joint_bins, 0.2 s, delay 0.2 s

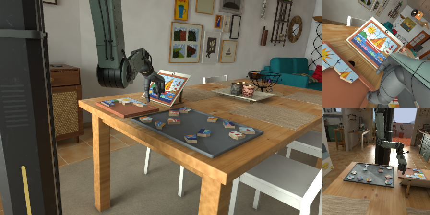R joints -60 9 92 -20 -65 31, 403 476 74, 7 5 -100, 85 52 8, 40, tips 20 15 148, 20 97 150, 8 52 89, -13 49 80. Torso joints 698. Base. Camera -23 -691 371, 36 89 -27, 93 -36 5

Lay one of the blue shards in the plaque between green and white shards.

155 137 115 159 132 81 89 128 128 128 128 128 128 128 128 128 128 128 128 128 128 128 128
